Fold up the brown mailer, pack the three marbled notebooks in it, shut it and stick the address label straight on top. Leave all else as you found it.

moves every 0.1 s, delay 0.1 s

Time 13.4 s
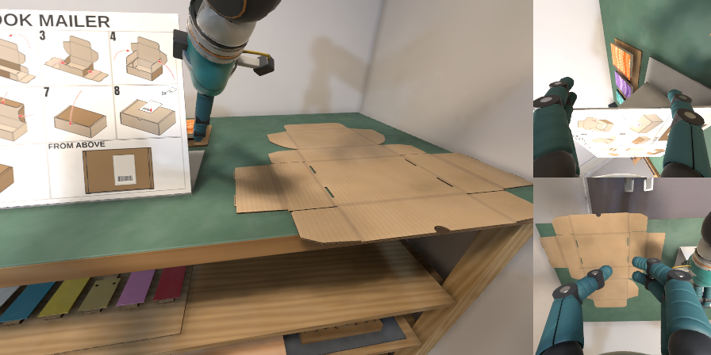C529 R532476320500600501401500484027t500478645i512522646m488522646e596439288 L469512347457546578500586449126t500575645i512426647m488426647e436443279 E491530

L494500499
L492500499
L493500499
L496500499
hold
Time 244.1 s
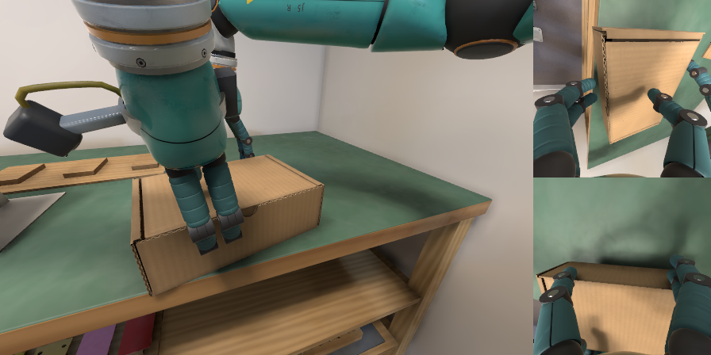C524 R473534341484599505581511558126t500426646i512573646m488573647e552483310 L481531302492590542455459579072t500545646i512456647m488456647e414462264 E480525

R507500508500503500500 L499501515501503500500
R512500515500505500500 L503500518501505500500i500503500
R515500520500507500500 L505501522500506500500m500502500
R517501523500507500500 L506501524500507500500i500505500m500503500
R516500523500507500500 L506501525501508500500i500506500m500504500
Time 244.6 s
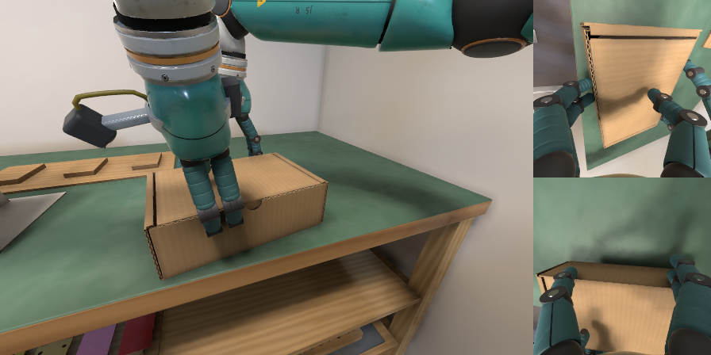C524 R479534349484598507586510550126t500426646i512573646m488573646e555482310 L482531312496590543463459583075t500545646i512453646m488454646e415463264 E480525

R516500521500507500500 L505500523501507499500i500506500
R513500518500506500500 L504500520501506499500i500507500
R509500513t500499499 L503500515501504500500m500504501
R505500505500501500500 L502500508i500507500
Li500507500m500504500
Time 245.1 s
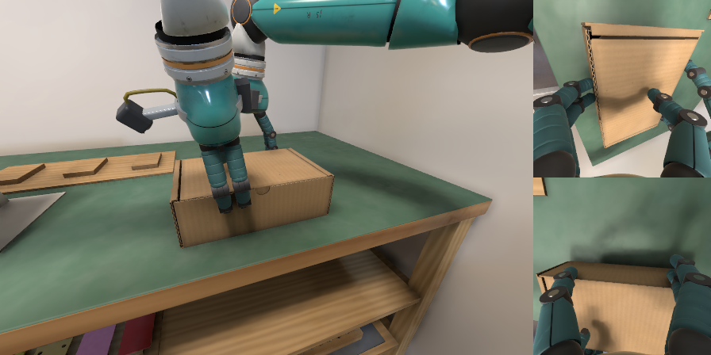C524 R485534357485598508590511542126t500426646i512573646m488573646e556481310 L484531320500590543470459586074t500545646i512454646m488455647e417464265 E480525

R500500499 Li500508500m500505500
L499500502501500500500
Li500508500
R499495503t500508500i500491500m500491500 L499494497t500509500i500498501m500494500e498492499
R498484511t500512500i500488500m500488500 L498483487t500518500i500487502m500483501
